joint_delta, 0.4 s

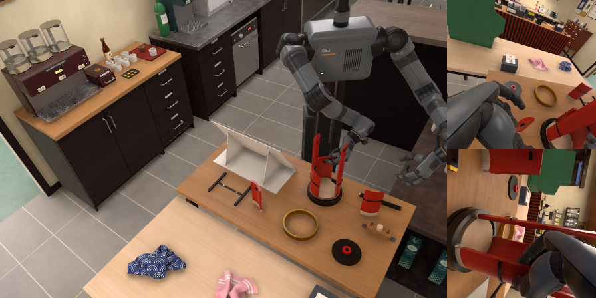R joints 79 -1 -124 99 67 -112 117, 342 -54 168, -11 -82 -56, 99 -14 0, 3, tips 17 35 123, 24 55 124, 6 55 125, -14 43 56. L joints 19 35 -7 93 82 -86 17, 529 183 290, -53 -60 -60, -85 43 31, 39, tips 17 -6 124, 27 -87 125, 6 -36 100, -16 -88 121. Torso joints 920. Base. Camera 1499 -364 1361, -73 -11 -68, -4 99 -12

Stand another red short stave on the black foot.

R496499500492499504500497t504529486i499482491m500485492r500500500 L500500500499500500500500t500501500i500500500m500500500 B500500500
